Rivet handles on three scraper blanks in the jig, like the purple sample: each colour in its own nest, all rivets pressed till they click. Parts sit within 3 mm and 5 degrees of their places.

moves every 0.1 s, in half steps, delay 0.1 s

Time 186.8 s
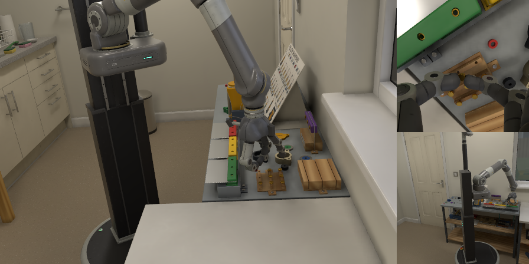C523 R532655544501600501564498577005t500484658i530607670m500512659r470607670e487507580

R488460595500506502500i500496502m500497499r500494503
R488466597500510502500i500495503
R490472599500514502500
R491482603500516502500
R489492603500514502500e513472571
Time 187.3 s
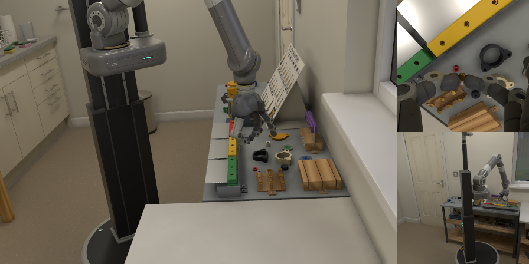C523 R529646568501600501570499571005t500484658i530602673m500512659r470600673e488491596

R484498601500510502500e512478569
R483502603500506502500e510482563
R478506602500504500500e508486562
R478508602e508490562
R478508600500502502500e508492560
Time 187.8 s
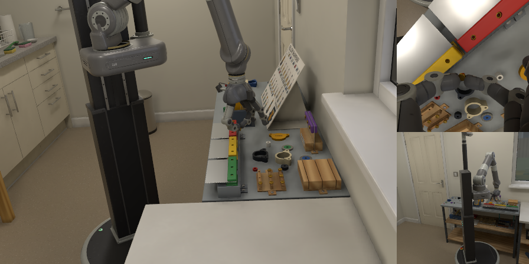C523 R524646600500600500577500564005t500484658i530601674m500512659r470600673e491485615

R480510595e510498557
R483514581502502500500e509502550
R488516557e508506534
R492512533500500500500e505506516
Re502502504
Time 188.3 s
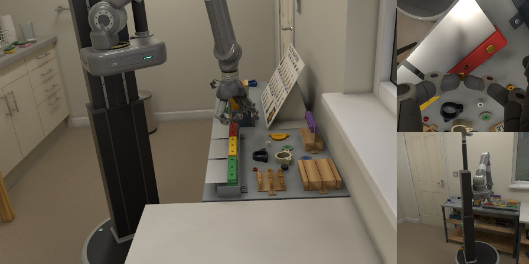C523 R519649621500600500578500563005t500484658i530601674m500512659r470600673e493485630

R500500502
hold
hold
R500502500498500504500
R502504502495500508500
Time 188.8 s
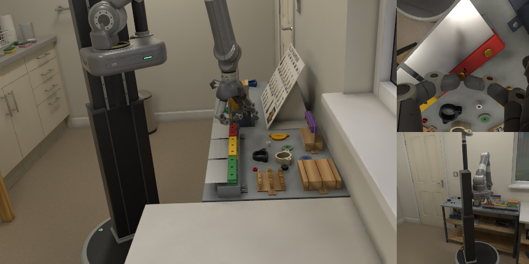C523 R519649622500600500578500563005t500484658i530601674m500512659r470600673e494485630

R502506504491500511500
R502506504491500511500
R502506502491500511500
R502506502491500511500
R502506502491500509500
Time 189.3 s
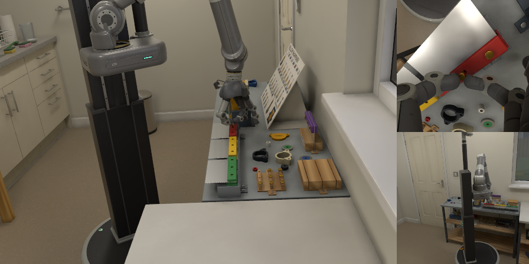C523 R520651622490599492577513562005t500484658i530601674m500512659r470600673e496489643

R502506504493500508500t500504497i500499500m500498500
R500508502494500506500
R502508500
R498506500498500502500
hold
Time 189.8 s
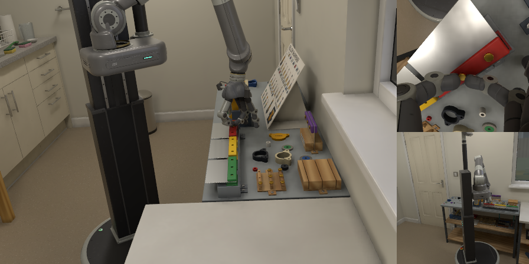C523 R520653623484598487576521561006t500484657i530600674m500513661r470600673e498494652

R500500500
hold
hold
R500502500
hold
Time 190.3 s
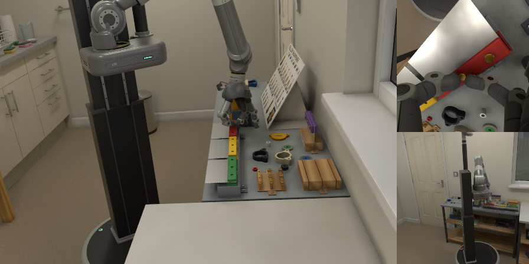C523 R520653623484598487576521561006t500484657i530600674m500513661r470600673e498495653

R500502500
hold
hold
hold
Rt500502499
Rt500501500m500499500
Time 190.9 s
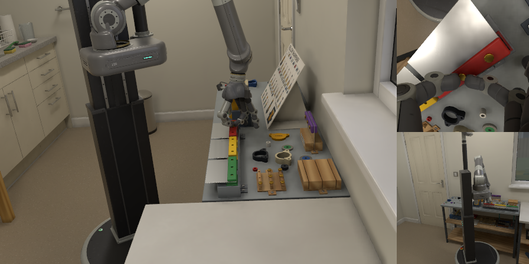C523 R520653623484598487576521561006t500484657i530600674m500513660r470600673e498495653

Rt500499500m500501500
Rt500498500m500503500
Rt500496500m500504500
Rm500505501
hold
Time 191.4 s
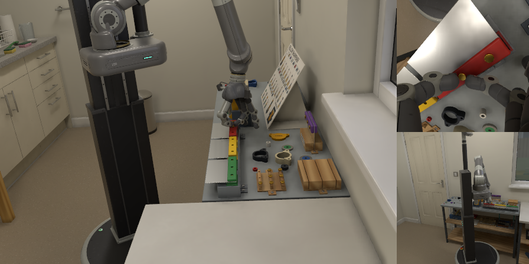C523 R520653623484598487576521561010t500481658i530600674m500514659r470600673e498495653

Rm500504502
Rm500504502
Rm500505502
hold
R500494500m500505502
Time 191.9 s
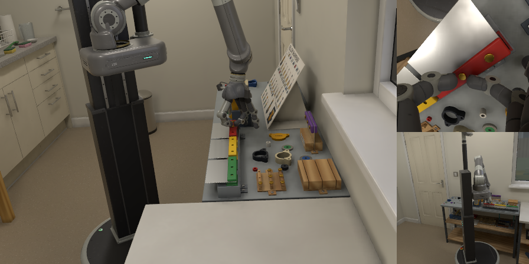C523 R520653623484598487576521561013t500480658i530600674m500516659r470600673e498495652

R500484496
R505476484500498500500i500505498r500504498
R512472465502498498500i500514492m500499499r500513493
R522470438502498498500i500516490m500498499r500518489
R529472418504498498500i500514490r500516489e500488444
